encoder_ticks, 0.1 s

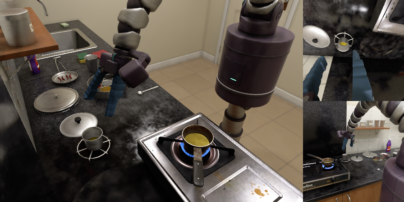R joints -14 20 13 15 -1 11 -28, 778 33 1035, 40 13 -91, -31 95 0, 100. Torso joints 350. Camera 955 582 1485, -43 -69 -59, -85 53 0
1891,2275,2191,2223,2038,2176,1726,100,350

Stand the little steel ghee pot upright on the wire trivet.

done
